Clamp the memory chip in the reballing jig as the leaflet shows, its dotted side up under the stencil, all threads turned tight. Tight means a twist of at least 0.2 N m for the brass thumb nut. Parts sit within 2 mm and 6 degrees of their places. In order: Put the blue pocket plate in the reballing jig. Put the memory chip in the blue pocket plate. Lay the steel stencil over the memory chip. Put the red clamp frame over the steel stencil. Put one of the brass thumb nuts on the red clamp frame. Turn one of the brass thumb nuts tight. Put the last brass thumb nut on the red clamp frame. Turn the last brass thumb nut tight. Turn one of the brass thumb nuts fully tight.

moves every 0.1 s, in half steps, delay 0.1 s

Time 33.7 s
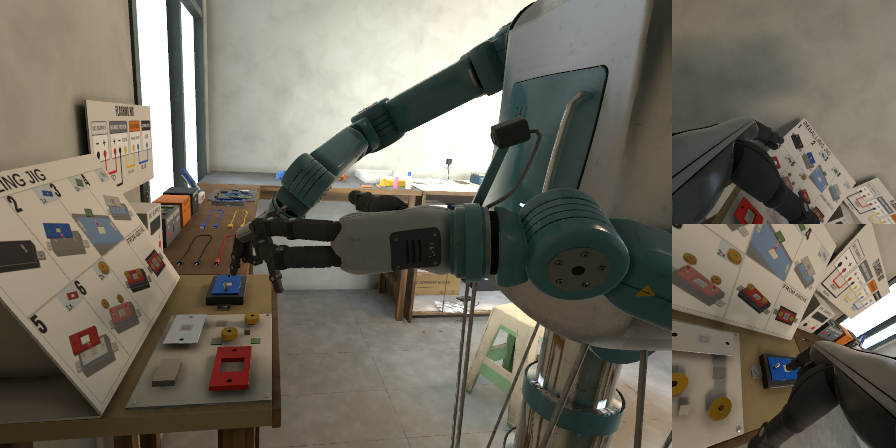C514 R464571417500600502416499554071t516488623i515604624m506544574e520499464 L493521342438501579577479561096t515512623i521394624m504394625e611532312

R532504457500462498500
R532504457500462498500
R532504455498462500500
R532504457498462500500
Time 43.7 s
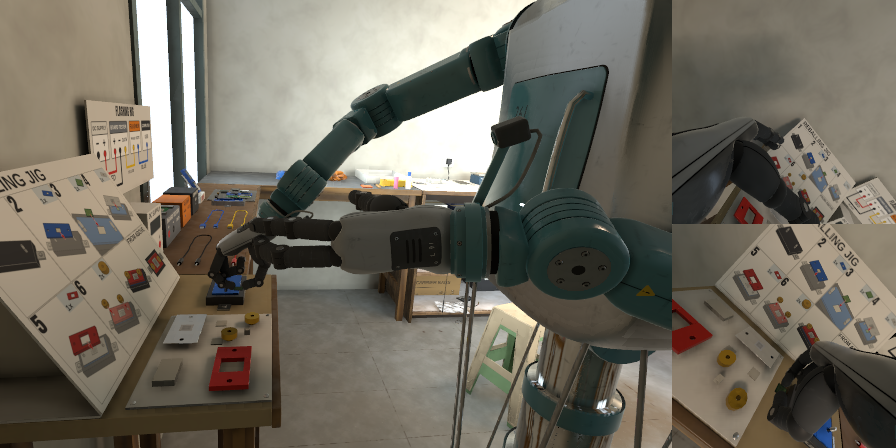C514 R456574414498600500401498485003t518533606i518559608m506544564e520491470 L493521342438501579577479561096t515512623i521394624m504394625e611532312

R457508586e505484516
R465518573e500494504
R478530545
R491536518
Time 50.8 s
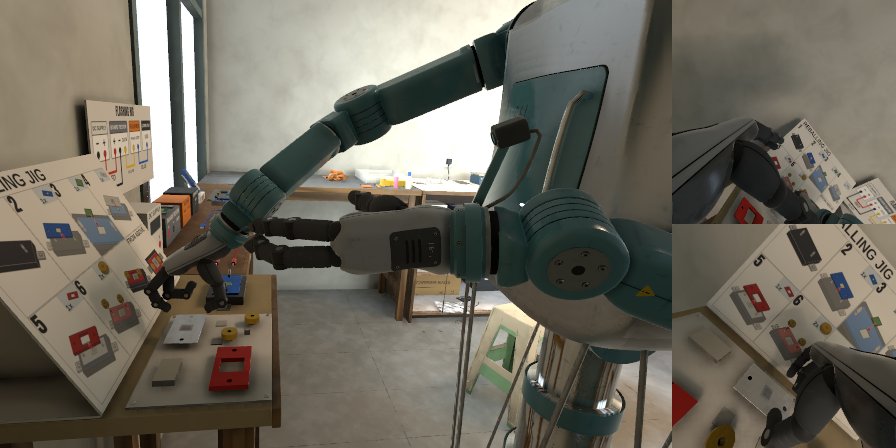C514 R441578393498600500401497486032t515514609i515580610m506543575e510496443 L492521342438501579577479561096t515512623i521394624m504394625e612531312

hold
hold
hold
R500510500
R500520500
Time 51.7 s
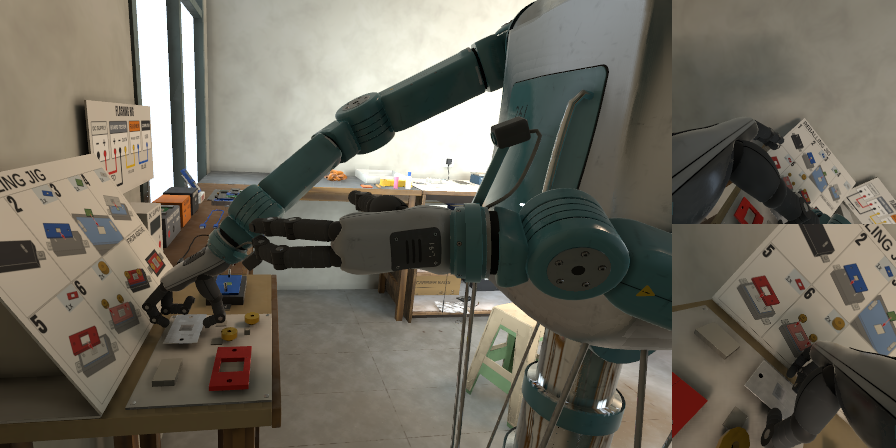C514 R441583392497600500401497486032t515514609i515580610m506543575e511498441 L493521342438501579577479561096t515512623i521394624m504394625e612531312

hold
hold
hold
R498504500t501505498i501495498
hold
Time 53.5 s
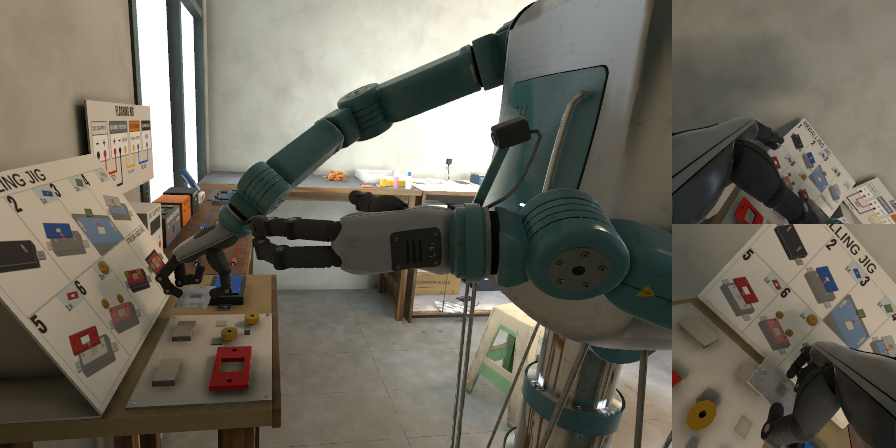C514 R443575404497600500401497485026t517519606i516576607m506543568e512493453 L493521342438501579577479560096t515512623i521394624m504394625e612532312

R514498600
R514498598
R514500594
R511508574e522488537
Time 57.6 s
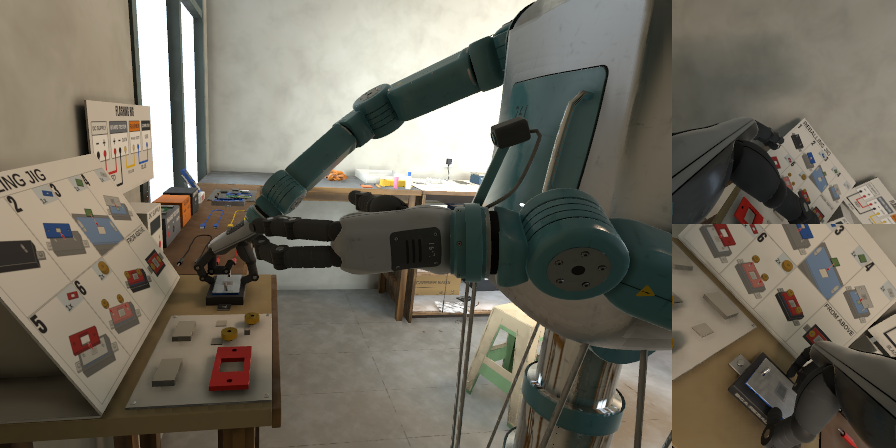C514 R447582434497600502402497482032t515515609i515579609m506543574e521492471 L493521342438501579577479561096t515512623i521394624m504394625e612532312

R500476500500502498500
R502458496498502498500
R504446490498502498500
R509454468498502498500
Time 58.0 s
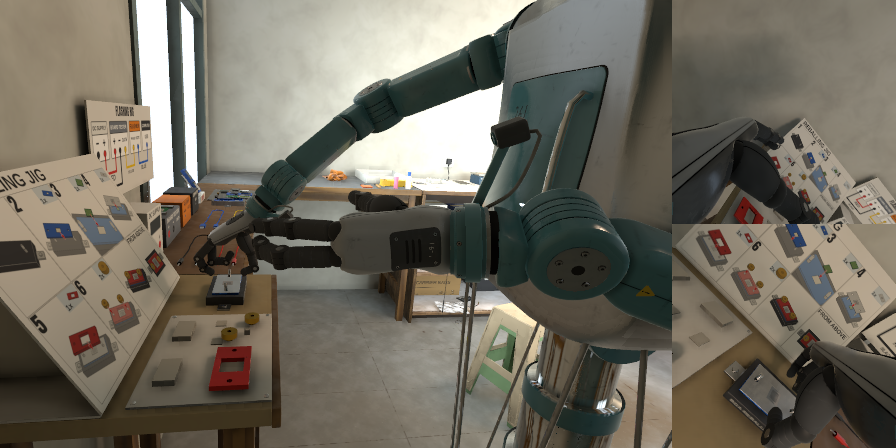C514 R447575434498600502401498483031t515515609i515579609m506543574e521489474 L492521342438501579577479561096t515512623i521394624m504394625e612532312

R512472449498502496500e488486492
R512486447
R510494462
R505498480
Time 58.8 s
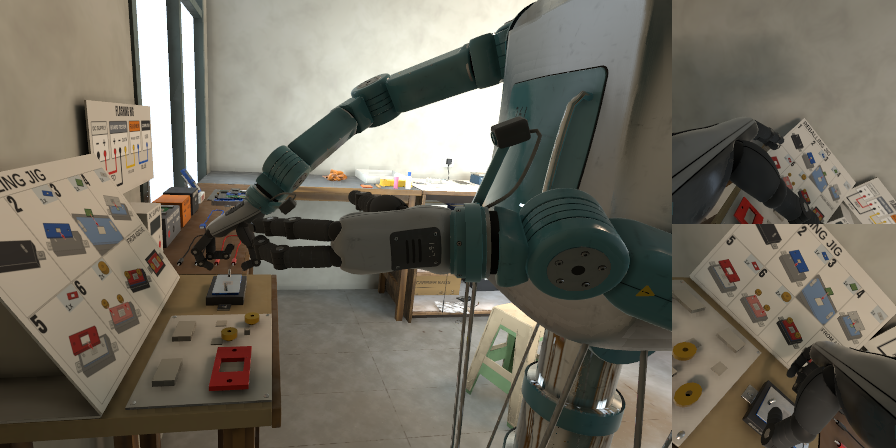C514 R450570423499600500401499484031t515515609i515579609m506543574e519486473 L493521342438501579577479561096t515512623i521394624m504394625e611532312

Rt500499501i500501502m500500501
R500500500t501495507i501507509m499501511
Rt502487514i502516515m498513534
Rt501479513i506522512m499544547
Rt498479507i507517505m501558538
Rt501486501m502544517
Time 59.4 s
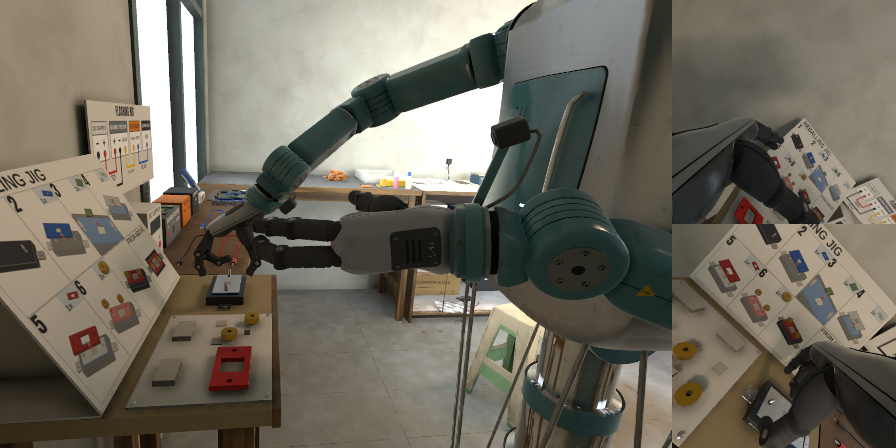C514 R450570423499600500401499484070t517498623i519600624m504567618e519486473 L493521342438501579577479561096t515512623i521394624m504394625e611532312

Rt499494500i503503500m502524502
Rt500497500m501511499
hold
Rm500504500
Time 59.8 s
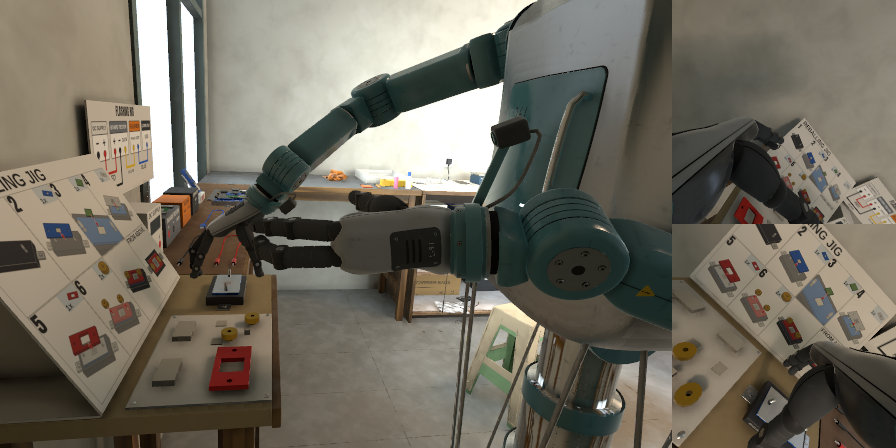C514 R450570423499600500401499484096t516488623i523606624m507602625e519486473 L493521342438501579577479561096t515512623i521394624m504394625e611532312

R500500498t499507501i500498501m500497500
R504500488t499512501i500493501m500490500
R509502474t500516501i500489501m500488500
R514504449t500513500i501487500m500488500
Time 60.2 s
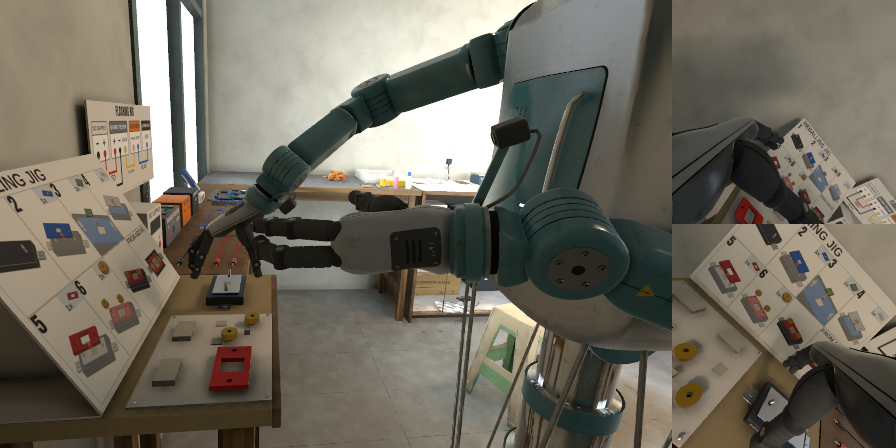C514 R450570422499600500401499484093t515494624i523603625m507602625e519486472 L493521342438501579577479561096t515512623i521394624m504394625e611532312

R519506429t500513500i501489500m500488500
R522506413t500507500i500489500m500488500e480518457
R526506405t500507500i500498500m500498500e478518449
R528506403t501517499i499493500m500494500e480520443
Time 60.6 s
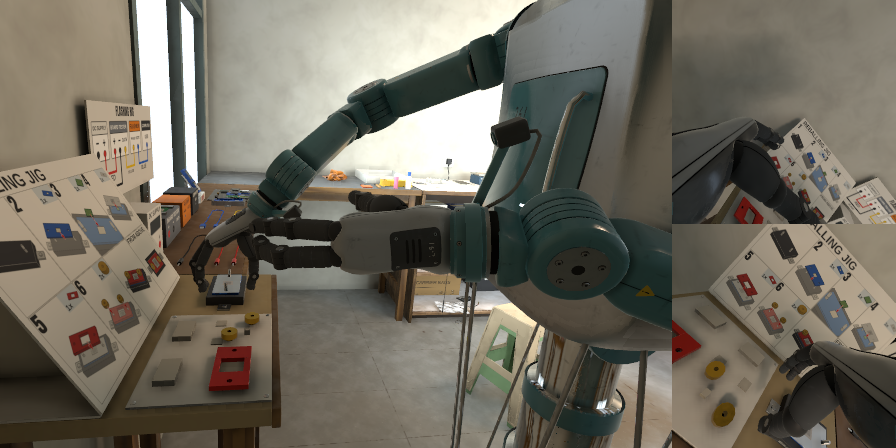C514 R454571409499600500401499484062t515510624i524588626m507586625e516490466 L493521342438501579577479561096t515512623i521394624m504394625e611532312

R528508403t500501500i500497500m500497500e482524439
R528508403t500506500i500495500m500494500e483524435
R528508403t499492500i500499500m500499500e487524430
R526506407500500502500t500495500e489520428
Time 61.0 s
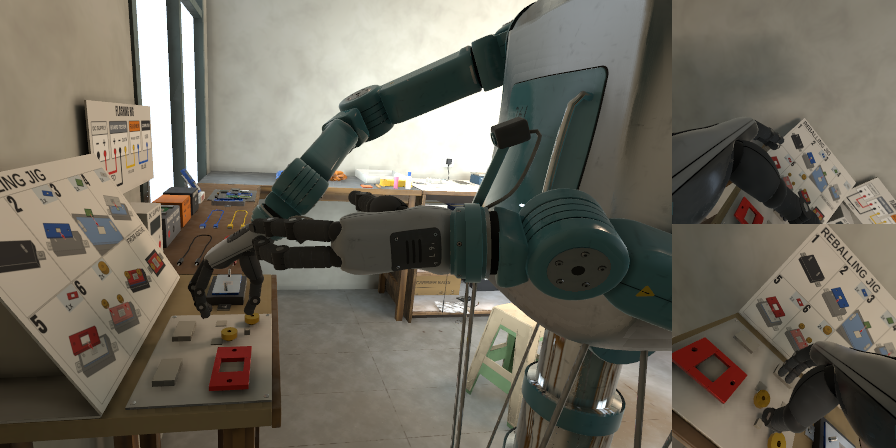C514 R460572388499600500401499484050t515517624i524582626m507581625e512494454 L493521342438501579577479561096t515512623i521394624m504394625e611532312

R525506413
R519512435
R510516458
R505512480
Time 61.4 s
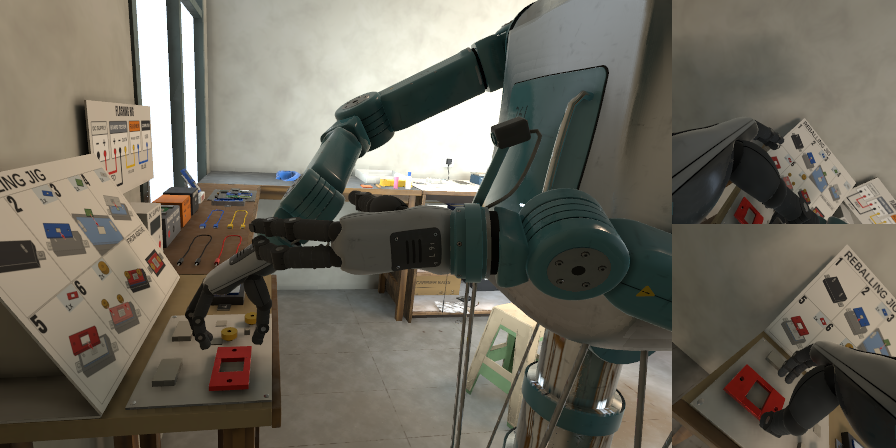C514 R465574370499600500401499484054t515512624i523582626m507581625e511499438 L493521342438501579577479561096t515512623i521394624m504394625e612532312

hold
hold
hold
hold
R500510500
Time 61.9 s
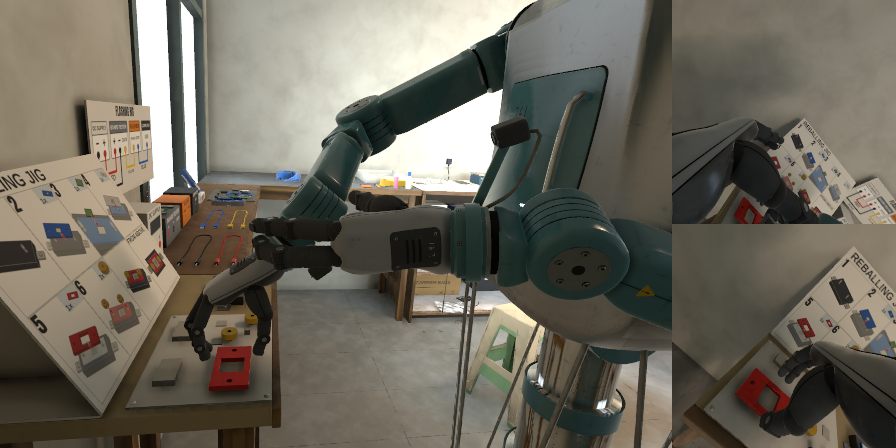C514 R466576368499600500401499484054t515512624i523582626m507581625e511500437 L493521342438501579577479561096t515512623i521394624m504394625e612532312

R500522500
R500526500
R500522500
R500516500
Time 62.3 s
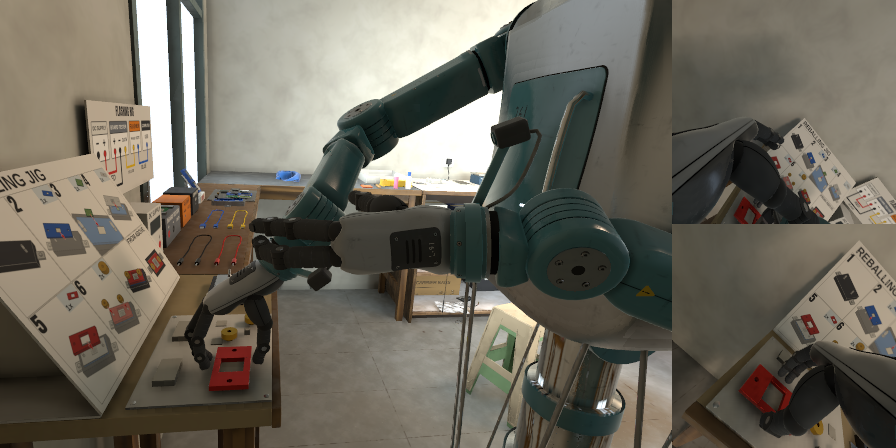C514 R466580368499600500401499484054t515512624i523582626m507581625e513502436 L493521342438501579577479561096t515512623i521394624m504394625e611532312

R500510500
R500506500
hold
hold
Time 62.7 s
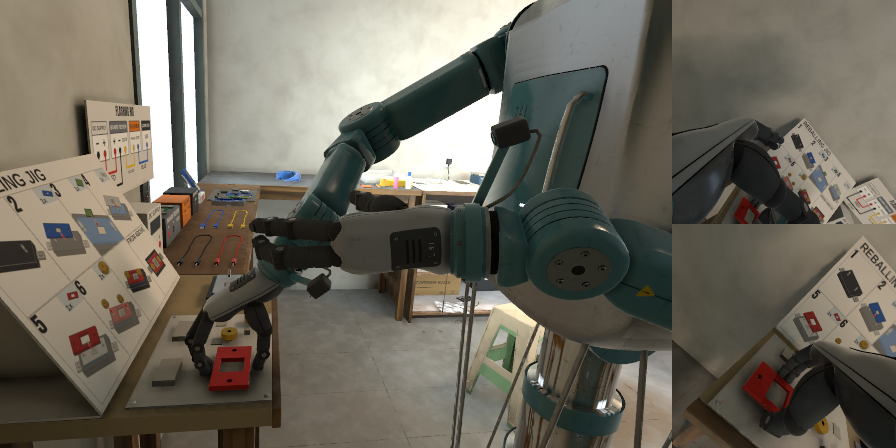C514 R466582368499600500401499484054t515512624i523582626m507581625e513503435 L493521342438501579577479561096t515512623i521394624m504394625e611532312

hold
Rt500505500i500495500m500495500
hold
Rt500505500i500495500m500495500
Rt500499500i500495500m499500500
Rt500503500i500498500m500499500
Rt500509499i500497499m500496499
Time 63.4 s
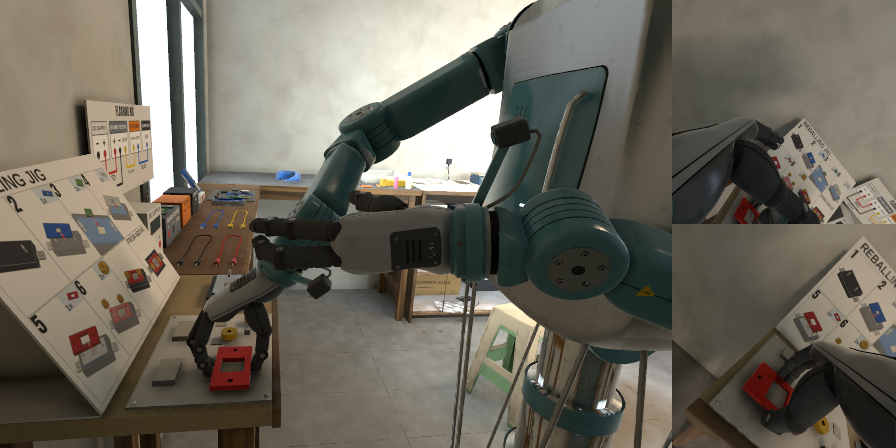C514 R466582368499600500401499484048t515515624i523577626m506578625e513503435 L493521342438501579577479561096t515512623i521394624m504394625e611532312

Rt501515498i500495499m500494498
hold
Rt501514498i499493499m500493499
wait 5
R500492500
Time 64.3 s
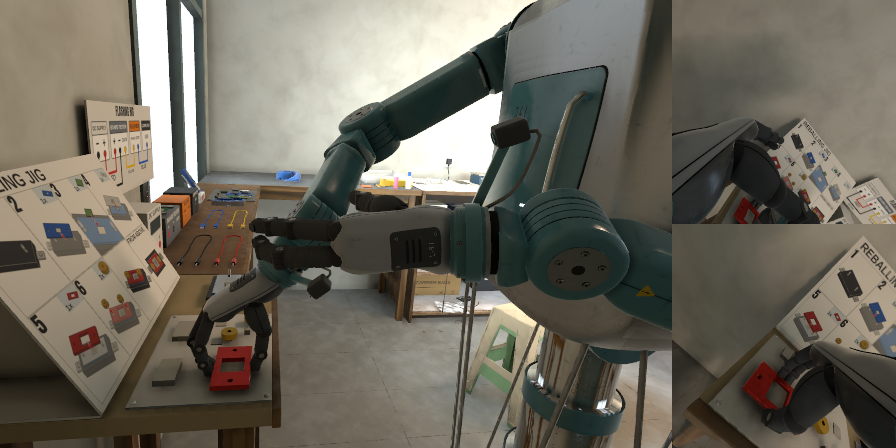C514 R466582368499600500401499484045t515516624i523577625m507577625e513503435 L493521342438501579577479561096t515512623i521394624m504394625e611532312

R500476500
R495460514e487474523
R488452539e486464545
R481460567e493466564
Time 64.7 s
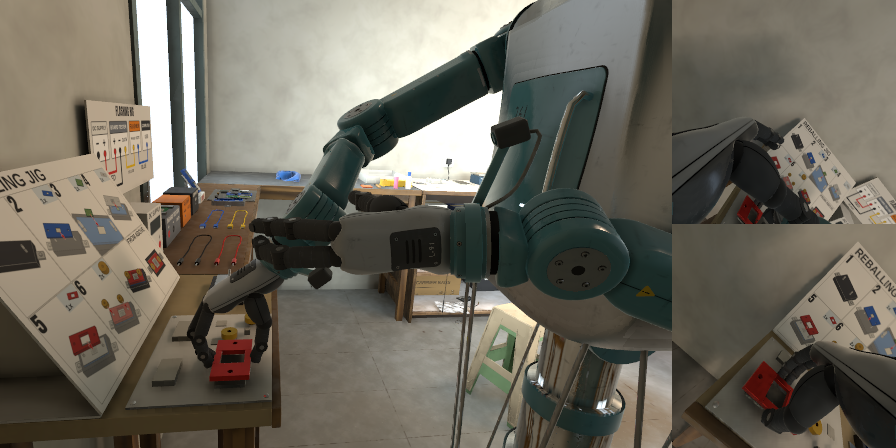C514 R465577369498600500401498484045t515516624i523577625m507577625e512501438 L493521342438501579577479561096t515512623i521394624m504394625e611532312

R476478591e505474576
R470492603e513478578
R470498607e517478575
R470500607e517478569
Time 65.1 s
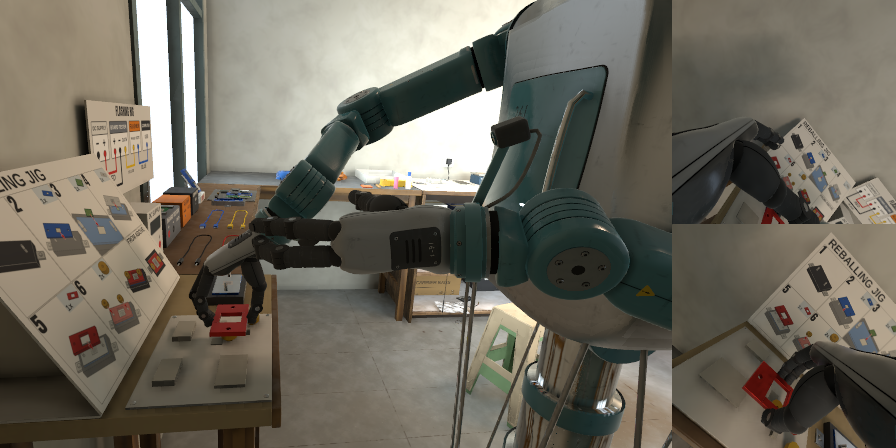C514 R460572386498600500401498484045t515516624i523577625m507577625e512495452 L493521342438501579577479561096t515512623i521394624m504394625e611531312

R470498607e519476563
R470498607e522476559
R470498607e522478551
R470500605e520478543
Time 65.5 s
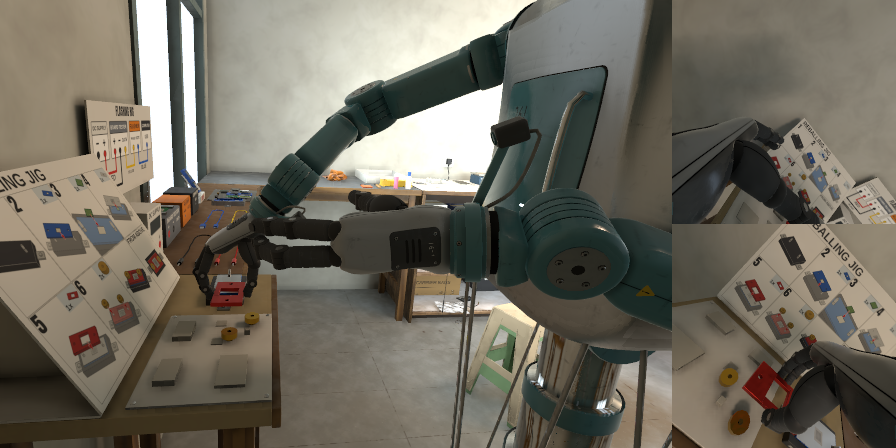C514 R454571409499600500401498484045t515516624i523577625m507577625e516490466 L492521342438501579577479561096t515512623i521394624m504394625e611532312

R470500601
R475502585
R483506563
R491508536
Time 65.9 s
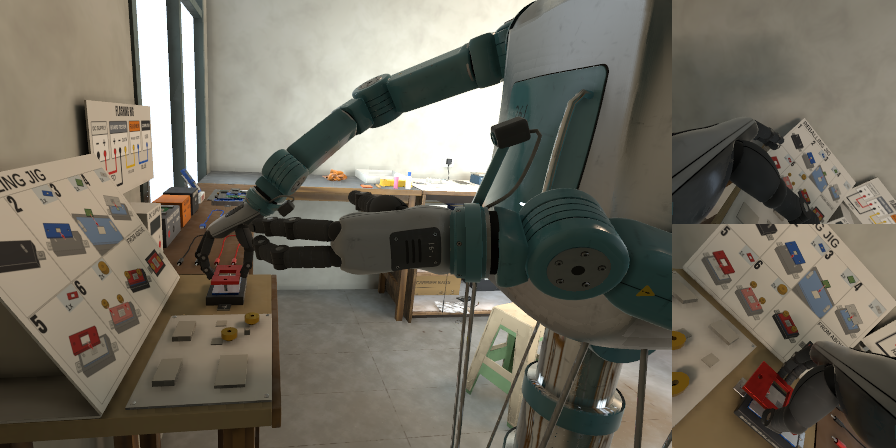C514 R448572429499600500401499484045t515516624i523577625m507577625e520486474 L493521342438501579577479561096t515512623i521394624m504394625e612531312

R497506514
hold
R500500498
hold
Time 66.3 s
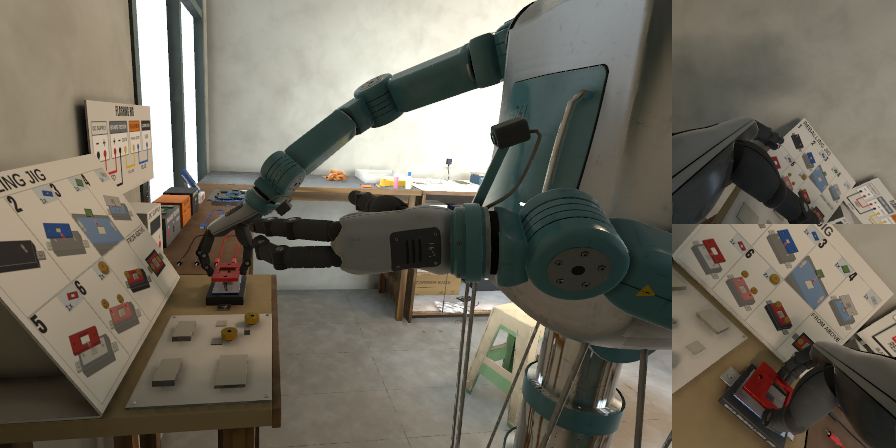C514 R447573434499600500401499484045t515516624i523577625m507577625e521486475 L493521342438501579577479561096t515512623i521394624m504394625e612531312

hold
R500502500502500500500
R500504498504500500500
R502506498
R502506500
R500508500
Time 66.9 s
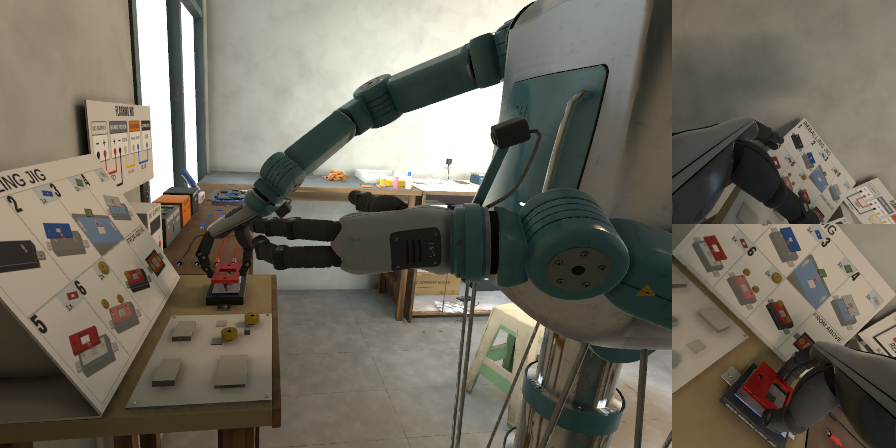C514 R447574434499600502401499484045t515516624i523577625m507577625e520486474 L492521342438501579577479561096t515512623i521394624m504394625e612531312

R498508500
R500510500
R500510500
R500508498
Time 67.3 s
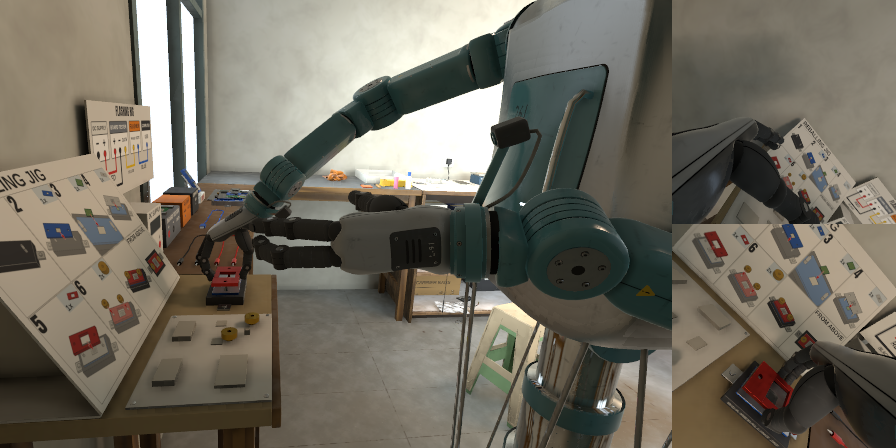C514 R447575434499600502401499484045t515516624i523577625m507577625e520487474 L492521342438501579577479561096t515512623i521394624m504394625e612531312

R500506500
R500504500
R500504500
hold
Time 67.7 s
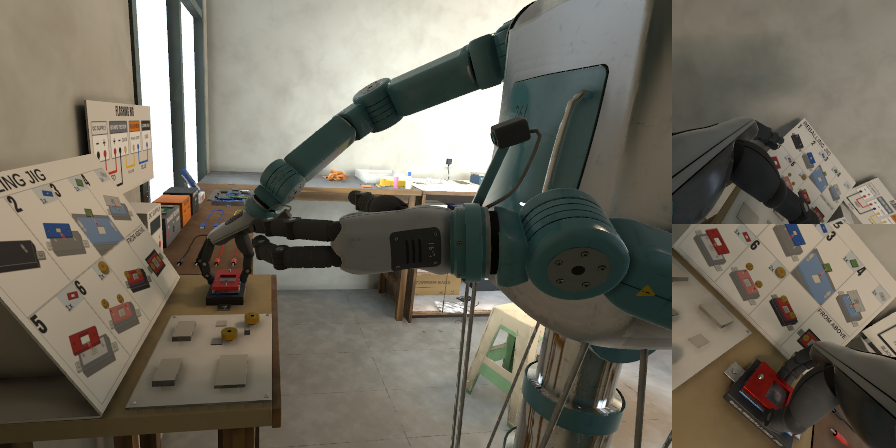C514 R447577434499600502401499484045t515516624i523577625m507577625e520488473 L493521342438501579577479561096t515512623i521394624m504394625e612531312

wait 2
R500500502
R500500504
R498500504
hold
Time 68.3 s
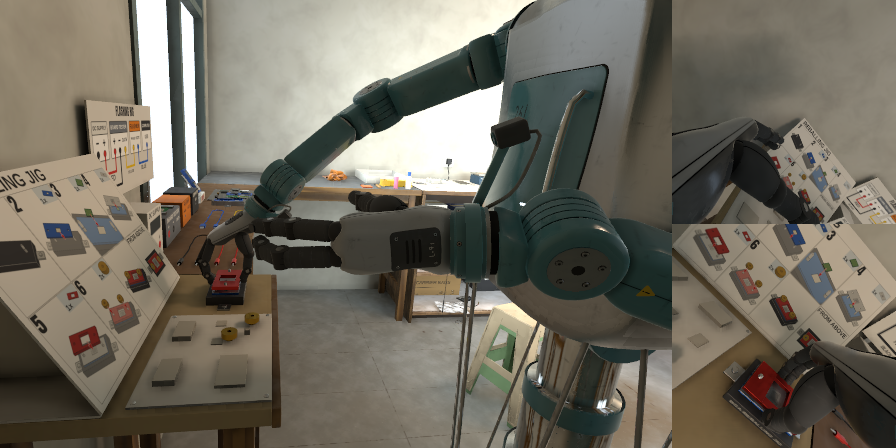C514 R447577434499600502401499484045t515516624i523577625m507577625e520488473 L492521342438501579577479561096t515512623i521394624m504394625e612531312

hold
R500502500
hold
hold
hold
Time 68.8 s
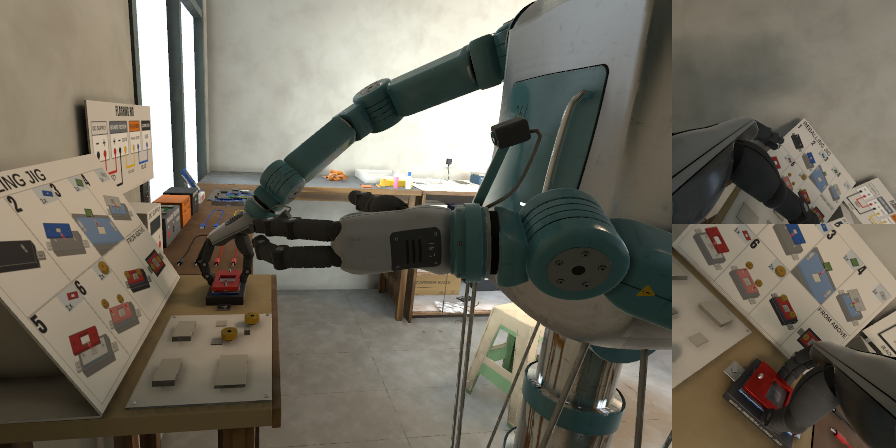C514 R447577434499600502401499484045t516516624i523577625m507577625e520489473 L493521342438501579577479561096t515512623i521394624m504394625e612531312

R500502500t501507499i500497500m500496499
R500506500t501500500i500499500m500499500
Rt500499500i500501500m500501500
Rt499499500i500502500m500502500
Rt499499500i500503500m500503500
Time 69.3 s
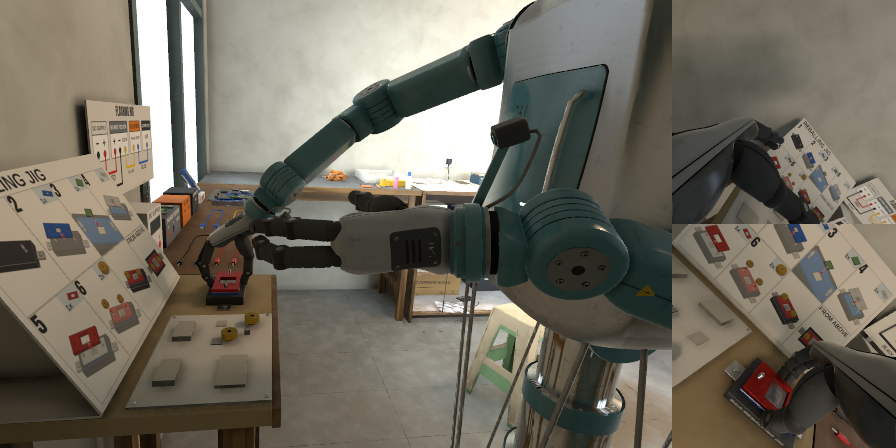C514 R447578434499600502401499484049t516514624i524578625m507578626e520489472 L493521342438501579577479561096t515512623i521394624m504394625e612531312

Rt500499500
Ri500501500
R500490500t500506500i500495500m500495500
R500474500t499506500
R509466484i500495500m500495500e498478512
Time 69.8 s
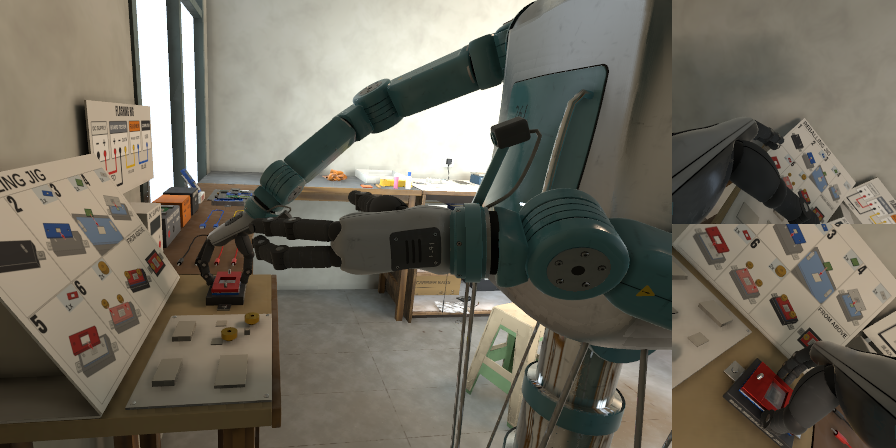C514 R447577434499600502401499484047t516515624i524578625m507578626e520489473 L492521342438501579577479561096t515512623i521394624m504394625e612531312

R528468455t500498500i500495500m500495500
R545480430t501507499m500496499
R555496414498500498500t502521495i499490498m499490497
R556508406t500504500i500499500m500499500
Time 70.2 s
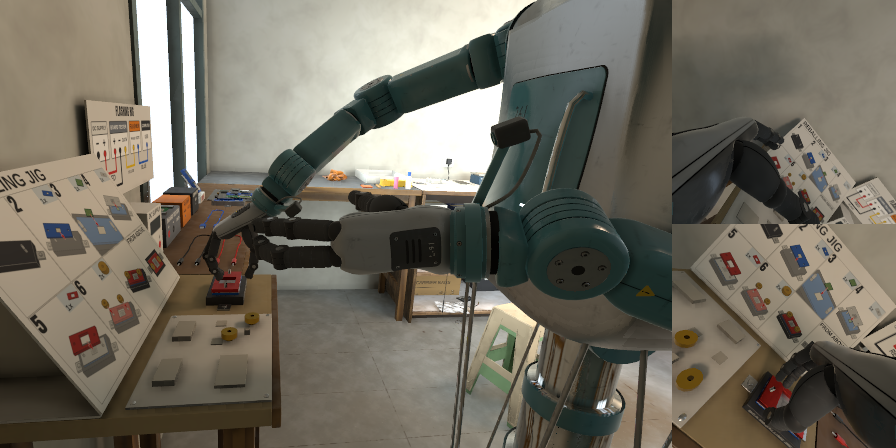C514 R453571424499600501401499484036t516521624i524572625m507571625e521487475 L493521342438501579577479561096t515512623i521394624m504394625e611532312

R556514406498500498500t500507499i500495499m500496499e489526468
R549516420t499491502i501504501m500504501e489524466
R534518445m500503501e493522472
R519516469e497518482
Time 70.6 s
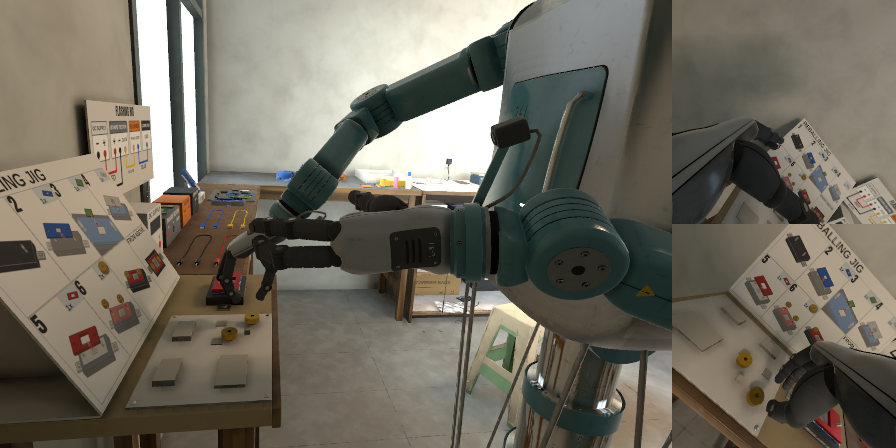C514 R464574406499600500401499484027t516527623i524569625m506569624e519492469 L492521342438501579577479561096t515512623i521394624m504394625e611532312

R508510488e498508492
hold
hold
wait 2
R500510502
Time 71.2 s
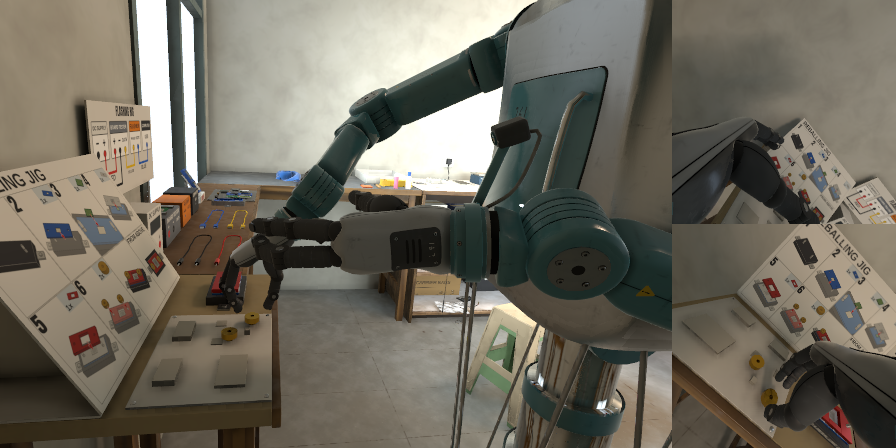C514 R466576403500600500401500484034t515522624i524571625m506571625e518494466 L493521342438501579577479561096t515512623i521394624m504394625e611532312

R500520500
R500526500
R500524500
R500516500
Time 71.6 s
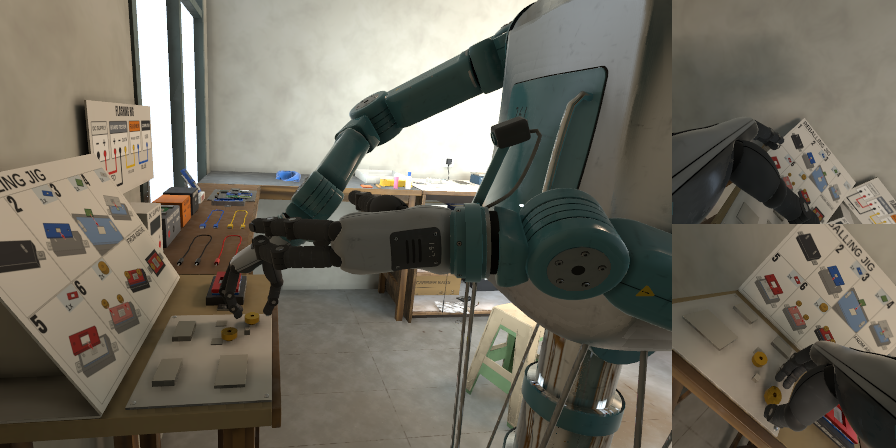C514 R466579403500600500401500484034t515522624i524571625m506571625e519496465 L493521342438501579577479561096t515512623i521394624m504394625e611532312

R500510498
R500506500
hold
hold
